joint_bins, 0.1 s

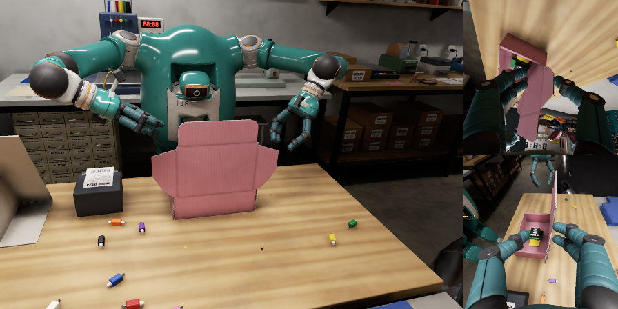R joints 79 51 -51 51 139 -90 9, 562 -157 280, -14 87 -47, 99 16 0, 37, tips 0 -27 146, 12 27 147, -12 27 147. L joints 70 67 -50 92 104 -75 -115, 521 208 198, 14 -48 -87, 90 43 -9, 41, tips 0 29 146, 12 -29 147, -12 -29 147. Torso joints 486. Base. Camera 1342 -166 564, -87 23 -43, 23 97 5

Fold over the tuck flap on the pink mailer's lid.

128 126 129 124 131 130 136 59 128 128 128 128 127 128 128 127 128 135 116 131 102 134 116 96 65 128 127 128 128 129 128 128 129 128 128 128 128 128
